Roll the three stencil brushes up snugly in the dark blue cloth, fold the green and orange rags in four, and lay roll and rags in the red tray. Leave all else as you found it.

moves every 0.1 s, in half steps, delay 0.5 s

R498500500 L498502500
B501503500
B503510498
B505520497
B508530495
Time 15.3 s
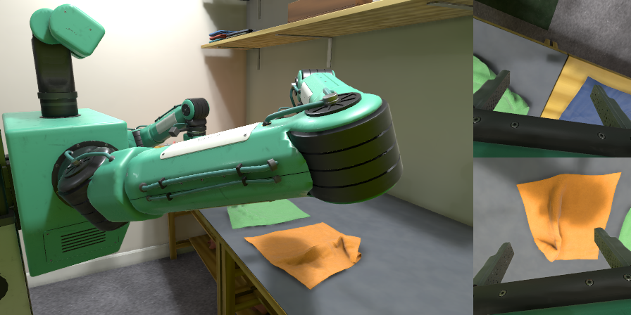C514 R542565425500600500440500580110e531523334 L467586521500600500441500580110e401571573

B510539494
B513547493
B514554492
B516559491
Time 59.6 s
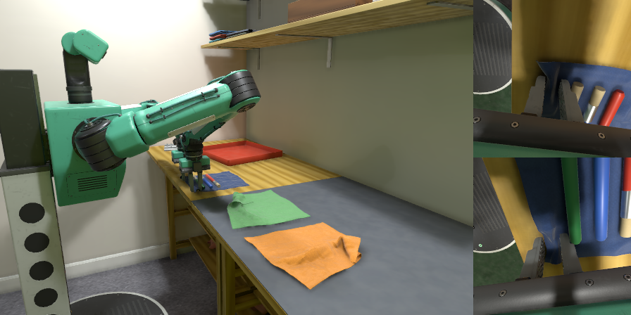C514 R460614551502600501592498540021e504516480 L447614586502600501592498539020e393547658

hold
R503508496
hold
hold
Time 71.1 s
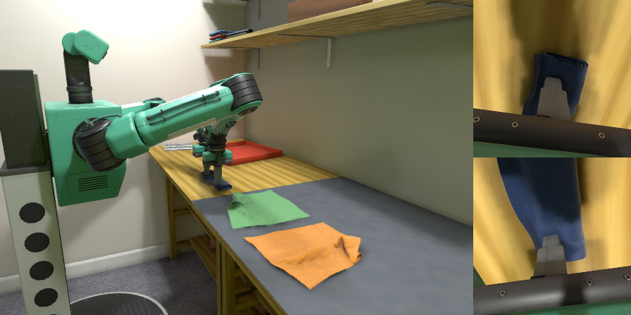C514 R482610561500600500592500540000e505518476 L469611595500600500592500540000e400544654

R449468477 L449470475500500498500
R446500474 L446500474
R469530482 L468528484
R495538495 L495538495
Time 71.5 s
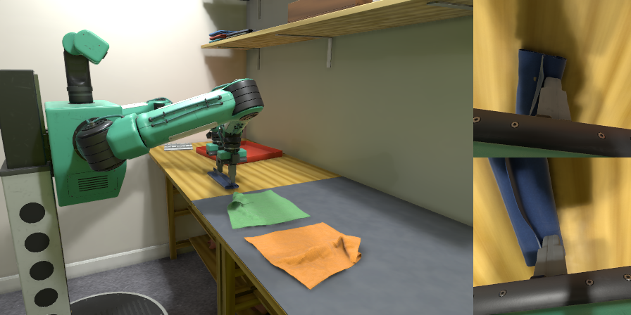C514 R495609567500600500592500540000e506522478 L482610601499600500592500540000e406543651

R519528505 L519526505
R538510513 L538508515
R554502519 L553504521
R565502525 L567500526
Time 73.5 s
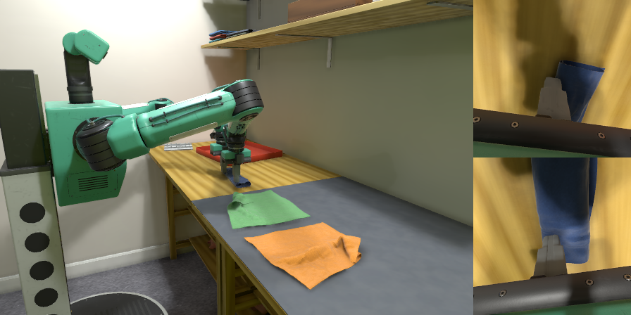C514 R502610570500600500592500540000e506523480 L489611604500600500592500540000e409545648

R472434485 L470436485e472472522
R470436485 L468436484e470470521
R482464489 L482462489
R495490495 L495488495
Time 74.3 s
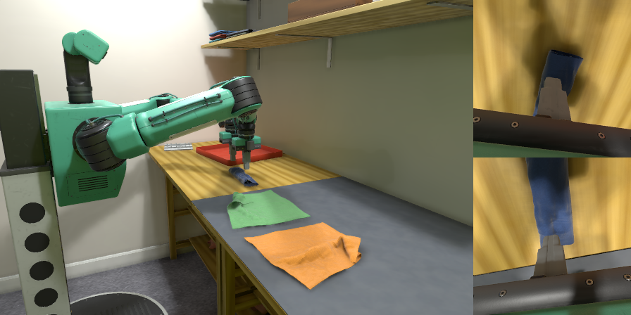C514 R509597573500600500592499540000e505520480 L495597607501600500592499540000e412539645

B498488500
B496479499
R501500492 B495470499
B494462499
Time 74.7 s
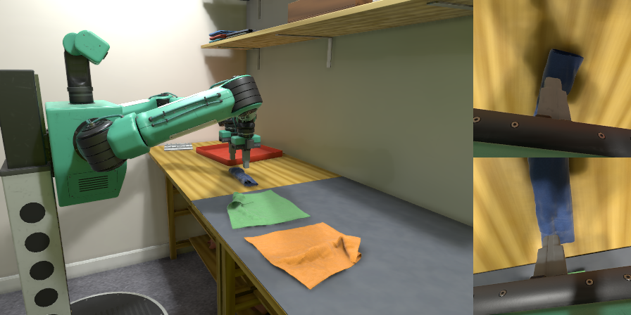C514 R509596572500600500592500540000e505519480 L495597606500600500592500540000e412538645

B493455499
B491449498
B490444497
B489439497
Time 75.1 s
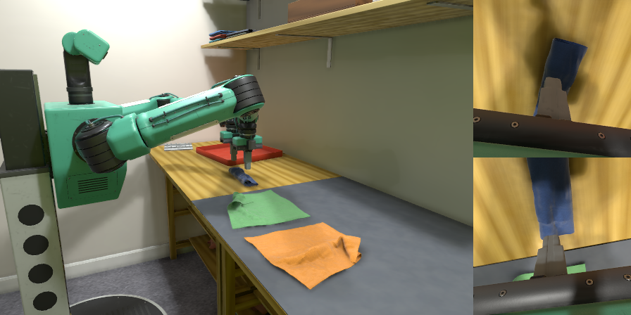C514 R512596564500600500592500539000e508519471 L498597598500600500592500540000e415538637

B489435498
B489433498
B488432497
B488431497
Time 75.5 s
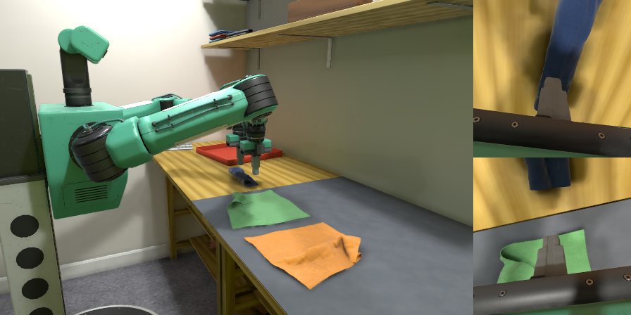C514 R520596543500600500592500539000e516519450 L507597577500600500592500539000e424538616

B488432498
B489434498
B489435497
B489440497
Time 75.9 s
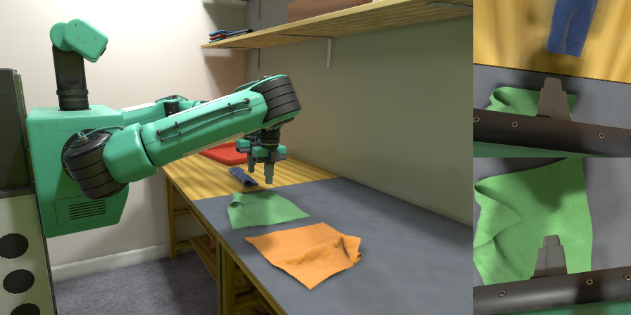C514 R531596514500600500592500538000e526519421 L518597548500600500592500538000e435538588

B490447498
B492454498
B494461499
B495468499
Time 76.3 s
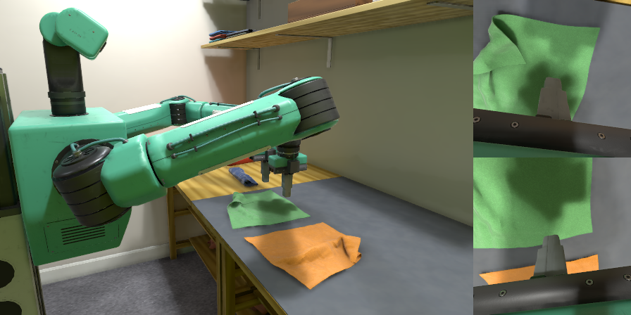C514 R540596487500600501593500538000e533519401 L527596522500600501593500538000e442539568

B496476499
B497485499
B499493500
hold
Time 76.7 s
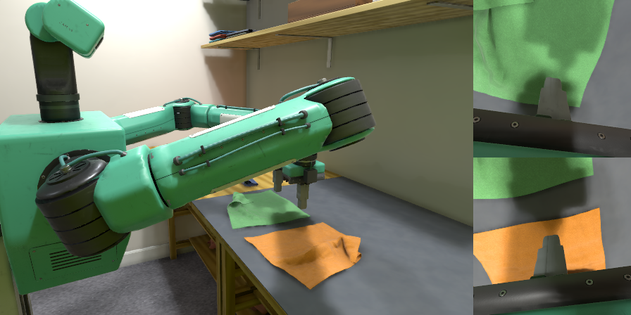C514 R549596464500600500593500537000e542519374 L536597498500600500593500537000e452539541

hold
hold
hold
R497500520 L483500513
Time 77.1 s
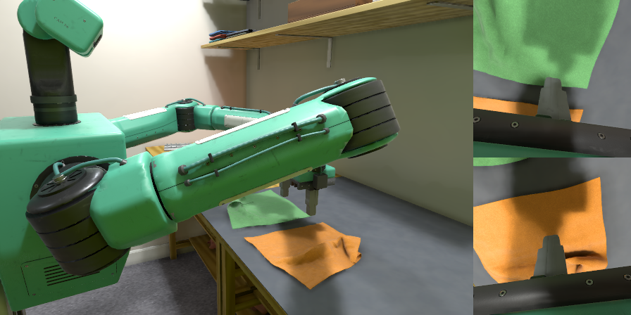C514 R551596456500600500593500537000e544519367 L539597491500600500593500537000e455539534

R497498544 L468498533
R494496568 L452498555
R496496581 L442496563
R495498586 L438498568e434500543
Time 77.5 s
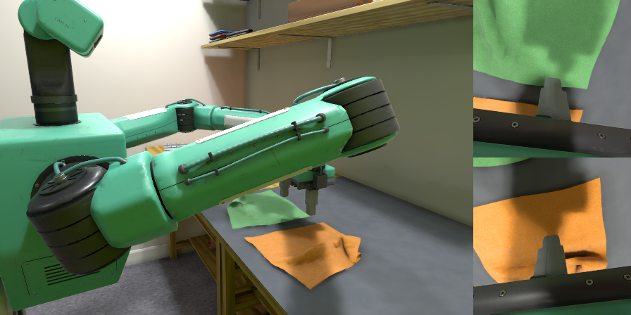C514 R551596457500600500593500537000e544519367 L539597491500600500593500537000e455539534

R495500588 L436500568e430498541
R496512584 L438512564e431504537
R497522579 L445522560e436512532
R498526560 L458526546e456516521
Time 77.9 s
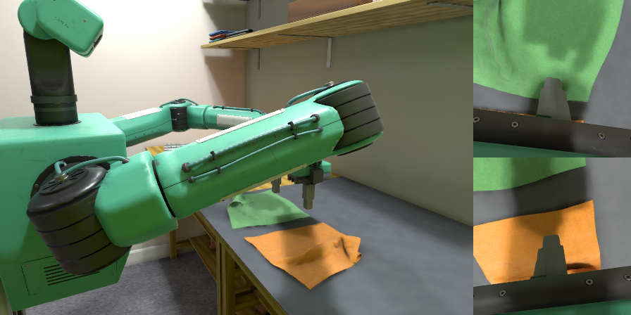C514 R551595471500600500593500537000e542522380 L529596502500600500593500537000e444540542

R498524538502498500500 L471524529500498502500e474512512
R499516516 L486514512
L496504501500500500500
hold
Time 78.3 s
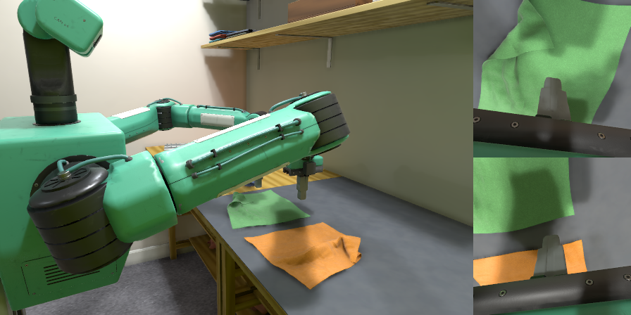C514 R550597489500600500593500537000e535528399 L516599516501600500593499537000e429541550

hold
R492522499 L499522496
R486542498 L499542496
R489548496 L499548496
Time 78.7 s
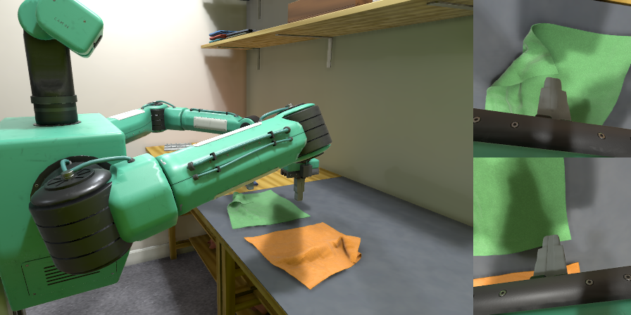C514 R550601495499600500593501538000e532532404 L513602521500600500593500538000e424542552

R494542497 L498540498
R496538497 L500532498
R498530498 L496526497
R498518498 L482516499
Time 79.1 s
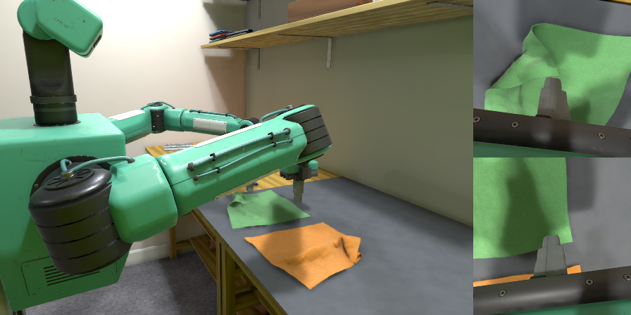C514 R548605495499600500593500538000e532534405 L512606520500600500593500538000e424544552

L465504504e476496508
L450502508e459496513
L444502509e453500514
L442502506e449498514
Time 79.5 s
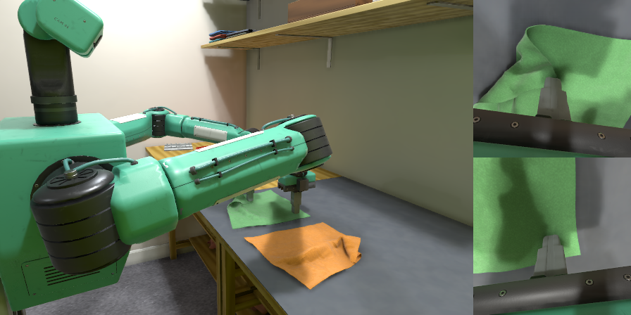C514 R547613495499600500593500538000e533537405 L512613520500600500593500538000e425547552

L442502506
L442502506
L442502508
L442504508
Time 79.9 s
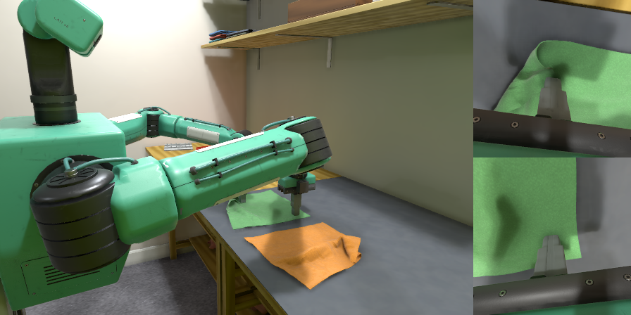C514 R547613495500600501593500538000e533538405 L503614522500600500593500538000e416548555

L440506508
L440508508
L442502508
L444494507
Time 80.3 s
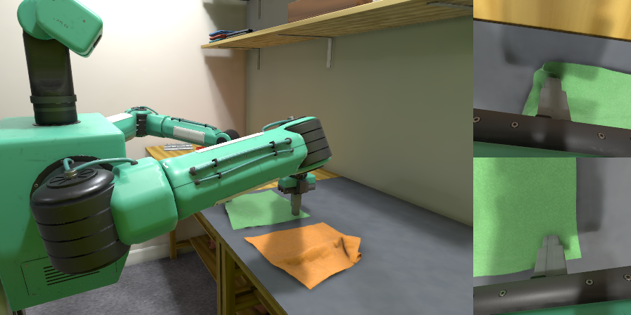C514 R548614495500600501593500538000e533538405 L491614524501600500593499538000e404547558

R498500498 L453478504
R498470498 L467450502
R498440498 L480428501e482474497
R499430496 L488428498
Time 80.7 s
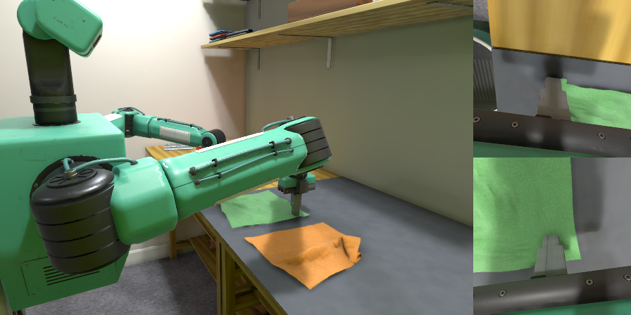C514 R547614495500600501593500538000e533538405 L478614526501600500593500538000e391548558

R499444496 L492446497
R500472498 L496474499
R500492498
L500500498
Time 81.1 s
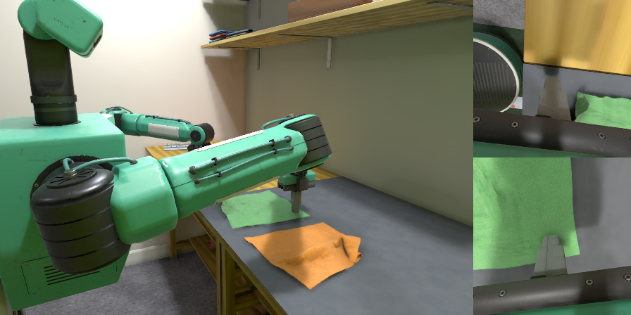C514 R547607495500600500593500538000e533535405 L470604527500600500593500538000e382546558

R498500498
hold
hold
R500508498 L523508494
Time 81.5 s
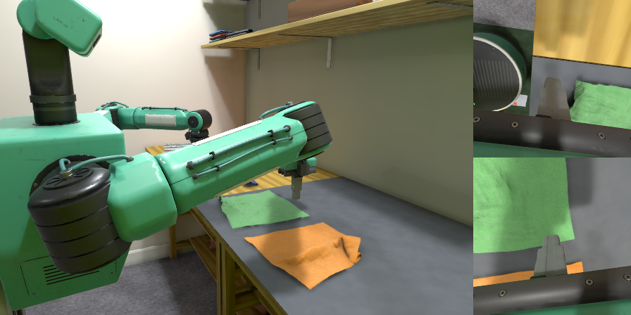C514 R547600495500600500593500538000e532531404 L469597527500600500593500538000e381544558

R500518498 L549514488
R501526496 L570518484
R499526496 L578522483
R498528498 L578526483e584498494
R498532498e496512510 L567532485e574500492
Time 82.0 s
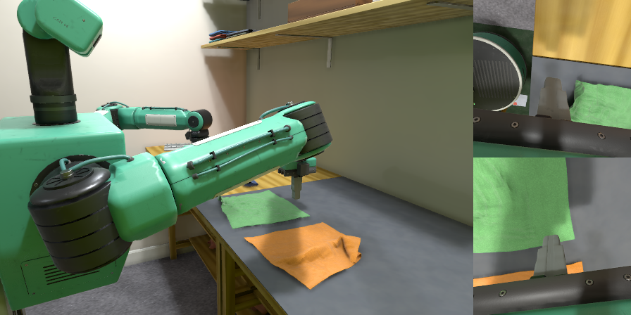C514 R547600495500600500593500538000e532531404 L470597527500600500593500538000e383544558

R498536498 L540546489e548510494
R498536498 L511556494
R498530498 L492548497
R498518498 L485532493
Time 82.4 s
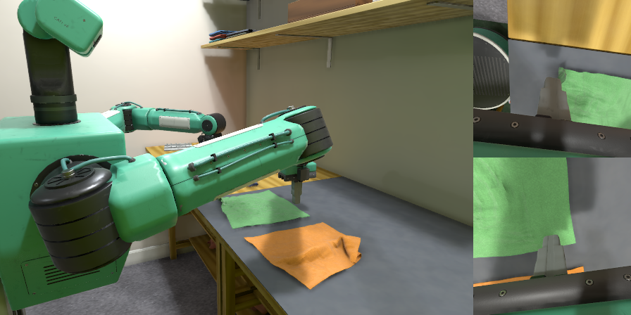C514 R548605495500600500593500538000e533534404 L485601524500600500593500538000e400544558

R499510496 L473518489
L462506487
L456504486
L454502486
